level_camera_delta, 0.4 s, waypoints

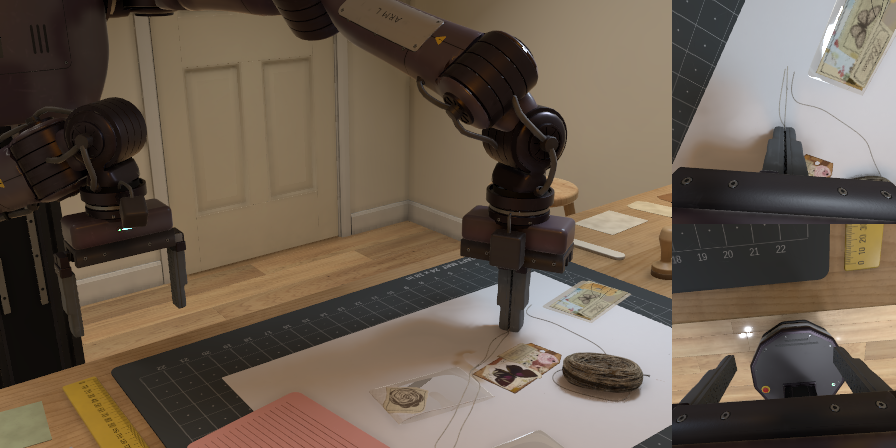R -249 362 749, 0 100 0, -83 0 -56, 110. L 188 370 722, 0 100 0, 87 0 -50, 1. Camera 1135, -1 33 94, 100 3 0

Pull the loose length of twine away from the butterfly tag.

R500500500500500500500 L500498500500500500502
